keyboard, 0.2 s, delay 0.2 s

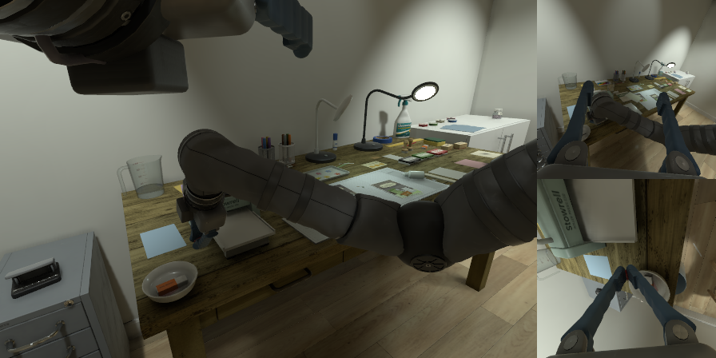R -166 322 504, -28 85 45, 46 53 -71, 2. L -41 -32 254, 10 7 99, 99 0 -10, 124. Camera 1172, -2 35 94, 100 5 0

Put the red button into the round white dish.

R> a12 f5 s6 k1 l1 x2
